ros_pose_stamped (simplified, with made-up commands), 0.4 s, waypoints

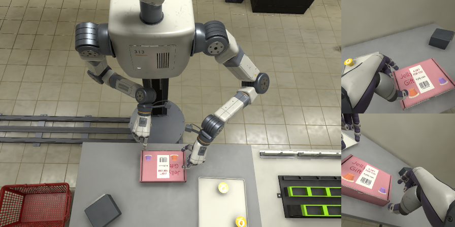R 344 -48 955, 31 -1 -95, 93 -18 31, 40, tips 15 9 124, 15 84 126, 6 43 74, -10 40 66, -22 39 60. L 439 122 972, -5 -47 -88, -100 4 3, 40, tips 15 -9 124, 15 -85 125, 6 -44 74, -10 -40 66, -21 -39 59. Base. Camera 635 17 1987, -38 5 -92, 4 100 4
right_pose: {position: {x: 0.3441, y: -0.0475, z: 0.9551}, orientation: {x: 0.759, y: 0.632, z: 0.115, w: 0.106}}
right_gripper: {position: 0.0398}
right_thumb: {thumb_x: 0.0148, thumb_y: 0.0090, thumb_z: 0.1243}
right_index: {index_x: 0.0148, index_y: 0.0843, index_z: 0.1256}
right_middle: {middle_x: 0.0062, middle_y: 0.0434, middle_z: 0.0740}
right_ring: {ring_x: -0.0099, ring_y: 0.0399, ring_z: 0.0657}
right_little: {little_x: -0.0217, little_y: 0.0390, little_z: 0.0598}
left_pose: {position: {x: 0.4387, y: 0.1225, z: 0.9715}, orientation: {x: 0.675, y: -0.697, z: 0.157, w: 0.186}}
left_gripper: {position: 0.0398}
left_thumb: {thumb_x: 0.0148, thumb_y: -0.0095, thumb_z: 0.1242}
left_index: {index_x: 0.0147, index_y: -0.0850, index_z: 0.1249}
left_middle: {middle_x: 0.0065, middle_y: -0.0435, middle_z: 0.0738}
left_ring: {ring_x: -0.0097, ring_y: -0.0400, ring_z: 0.0656}
left_little: {little_x: -0.0211, little_y: -0.0393, little_z: 0.0594}
base: {forward: 0.0000, left: 0.0000, turn_left: 0.000}

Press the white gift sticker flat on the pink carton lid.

finished: true
